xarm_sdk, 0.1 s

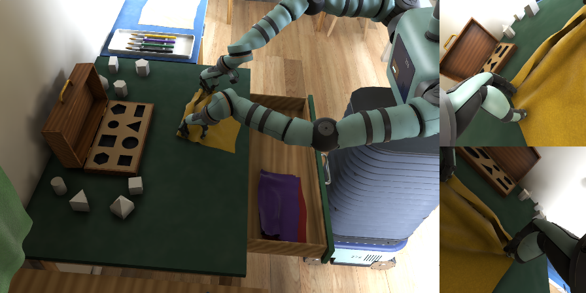R 714 -57 849, 1 0 -100, 99 -15 1, 0, tips 6 31 103, 16 30 100, 3 42 107. L 743 135 827, 0 0 -100, -98 18 0, 38, tips 12 -14 104, 18 -65 105, 4 -64 105. Base. Camera 658 946 1728, 0 -65 -76, -100 -6 5
right.set_servo_cartesian([714.4, -57.3, 849.2, 179.5, 0.1, 81.3])
right.set_gripper_position(0)
right.move_thumb(5.9, 31.2, 102.7)
right.move_index(16.4, 30.1, 100.5)
right.move_middle(3.2, 42.3, 106.7)
left.set_servo_cartesian([743.0, 134.7, 826.8, -179.7, -0.1, -100.3])
left.set_gripper_position(399)
left.move_thumb(12.4, -13.9, 104.1)
left.move_index(18.0, -64.5, 105.2)
left.move_middle(3.5, -64.2, 104.9)
base.move(0.0, 0.0, 0.0)

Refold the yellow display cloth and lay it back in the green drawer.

right.set_servo_cartesian([714.3, -57.4, 849.2, 179.5, 0.1, 81.2])
right.move_thumb(18.9, 69.7, 77.8)
right.move_index(13.3, 11.6, 86.0)
right.move_middle(5.1, 23.5, 95.0)
left.set_servo_cartesian([742.3, 134.9, 819.7, -179.7, -0.1, -100.3])
left.set_gripper_position(400)
left.move_thumb(12.6, -13.9, 104.0)
left.move_index(18.0, -64.6, 105.2)
left.move_middle(3.6, -64.3, 104.9)
base.move(-0.1, 0.1, 0.0)
